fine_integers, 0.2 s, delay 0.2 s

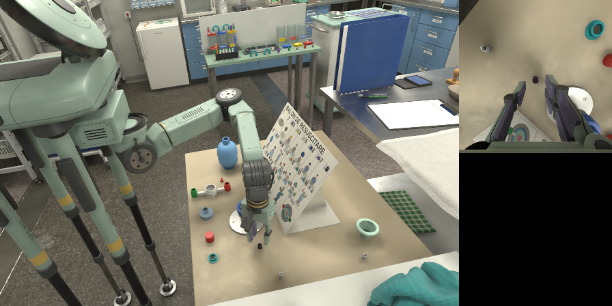R 564 -241 55, 0 0 -100, -77 64 0, 36. Base. Camera 447 -803 767, 8 82 -57, 98 -16 -10
56444,-24139,5539,13373,-28386,4,3609,0,0,0

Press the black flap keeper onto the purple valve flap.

56531,-24134,2710,13372,-28383,8,3610,8,-7,0
